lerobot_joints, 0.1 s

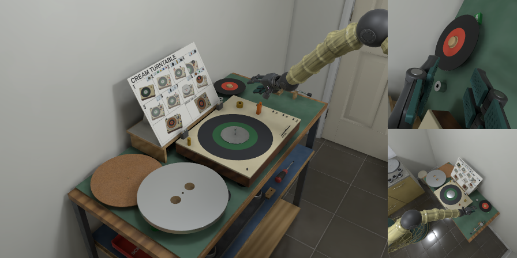R joints 116 7 -17 80 4 23 81, 1027 -518 140, 81 -33 -48, -55 -16 -82, 44. Torso joints 718. Base. Camera 414 934 1042, 45 -66 -60, -83 -55 -1
{"j1.pos": 116.3, "j2.pos": 6.5, "j3.pos": -17.2, "j4.pos": 79.5, "j5.pos": 3.6, "j6.pos": 22.7, "j7.pos": 80.8, "grip.pos": 39, "t1.pos": 717.8, "forward.pos": 0.0, "left.pos": 0.0, "turn_left.pos": 0.0}

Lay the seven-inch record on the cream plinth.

{"j1.pos": 114.0, "j2.pos": 15.4, "j3.pos": -10.3, "j4.pos": 76.2, "j5.pos": -11.6, "j6.pos": 32.9, "j7.pos": 94.1, "grip.pos": 39, "t1.pos": 718.7, "forward.pos": -0.1, "left.pos": 0.0, "turn_left.pos": 0.0}
